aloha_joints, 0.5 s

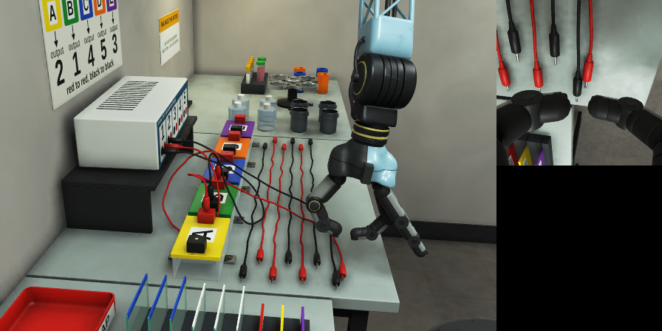R joints -18 47 40 126 -81 26 -76, 396 445 80, 9 15 -99, -93 -34 -13, 15, tips 0 -20 158, 30 125 157, 0 18 160, -30 125 157. Torso joints 579. Base. Camera 214 1235 550, 39 -83 -39, -90 -44 2
[-0.320, 0.816, 0.701, 2.199, -1.420, 0.454, -1.334, 0.10, 0.000, -0.020, 0.158, 0.030, 0.125, 0.157, 0.000, 0.018, 0.160, -0.030, 0.125, 0.157, 0.579, 0.000, 0.000, 0.000]

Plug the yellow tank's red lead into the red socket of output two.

[-0.350, 0.848, 0.662, 2.189, -1.486, 0.437, -1.291, 0.10, 0.000, -0.021, 0.157, 0.030, 0.125, 0.157, 0.000, 0.019, 0.160, -0.030, 0.125, 0.157, 0.579, 0.000, 0.000, 0.000]
